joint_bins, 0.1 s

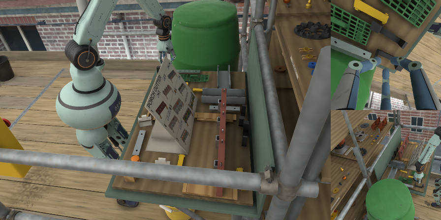R joints -47 32 112 -7 33 -124, 304 336 118, -1 -1 -100, -100 6 1, 26, tips 0 -21 147, 18 11 147, -18 10 146. Torso joints 310. Base. Camera 619 -947 879, -21 73 -65, 98 18 -11

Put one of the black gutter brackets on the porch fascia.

129 129 125 128 128 101 47 128 128 128 128 128 128 128 128 128 128 128 128 128
